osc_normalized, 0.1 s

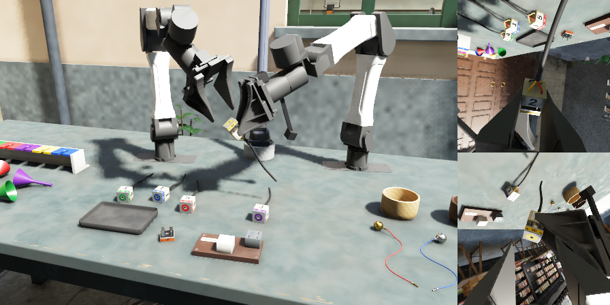R 329 -79 1029, 32 68 -66, -71 63 30, 60. L 335 -33 986, 40 -81 -44, 91 41 7, 30. Camera 1189 46 1246, -93 -11 -34, -12 99 0

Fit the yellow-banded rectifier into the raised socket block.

[-0.017, -0.018, -0.006, -0.013, -0.106, 0.033, -0.61, 0.004, -0.007, 0.001, 0.009, 0.073, -0.003, 0.48]
